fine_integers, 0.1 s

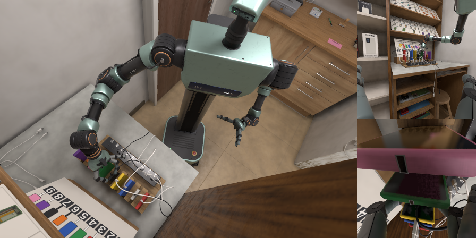R 527 -391 1000, 38 34 -86, -87 45 -21, 72, tips 0 -27 148, 12 104 128, -12 21 142. L 165 169 947, 56 -80 20, -81 -58 -5, 126, tips 0 96 132, 12 -103 128, -12 -103 128. Base. Camera 594 -164 1848, -44 4 -90, -15 98 12
52655,-39135,100022,-14152,21951,1055,7212,0,-2699,14759,1152,10364,12824,-1151,2081,14240,16544,16945,94725,14393,-7957,18069,12610,0,9612,13242,1152,-10331,12796,-1152,-10331,12796,0,0,0

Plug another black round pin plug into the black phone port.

52560,-39137,99941,-14166,21963,1038,6029,0,-1363,14609,1152,10361,12829,-1151,2367,14604,16488,16964,94715,14379,-7950,18076,12610,0,9604,13249,1152,-10338,12788,-1152,-10337,12788,1,-11,-1
